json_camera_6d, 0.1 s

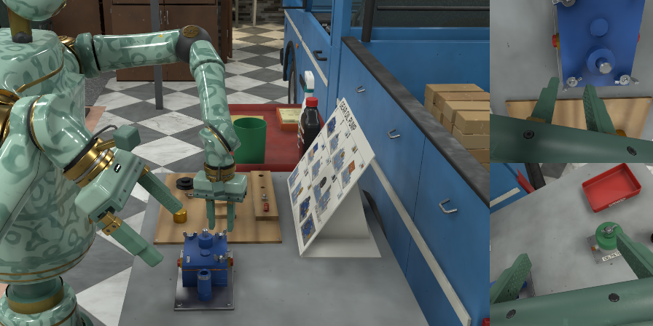R -114 92 826, 67 68 30, -12 50 -86, 110. L -54 139 1348, 0 91 41, -97 -9 21, 32. Base. Camera 763, 1 -92 -40
{"right": {"position": [-0.114, 0.092, 0.826], "rotation": [0.729, -0.540, -0.421, -0.122, 0.502, -0.856], "gripper": 0.110}, "left": {"position": [-0.054, 0.139, 1.348], "rotation": [-0.231, 0.401, -0.886, -0.973, -0.093, 0.212], "gripper": 0.032}, "base": [0.000, 0.000, 0.000]}

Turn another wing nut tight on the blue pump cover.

{"right": {"position": [-0.114, 0.092, 0.826], "rotation": [0.729, -0.540, -0.421, -0.122, 0.502, -0.856], "gripper": 0.110}, "left": {"position": [-0.054, 0.139, 1.348], "rotation": [0.284, 0.392, -0.875, -0.959, 0.126, -0.255], "gripper": 0.032}, "base": [0.000, 0.000, 0.000]}
